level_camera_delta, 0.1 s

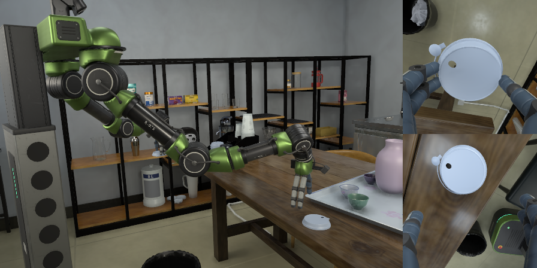R 345 419 1020, -2 100 0, -58 -1 -81, 126, tips 0 -74 146, 12 74 147, -12 74 147. L -294 431 1921, 0 100 0, -49 0 87, 77, tips 0 47 146, 12 -47 147, -12 -45 147. Base. Camera 1276, -1 17 99, 100 5 0

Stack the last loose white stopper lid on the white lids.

R536515482500507498500t500500500i500500500m500500500 L500500500500500500485t500491500i500509500m500506500
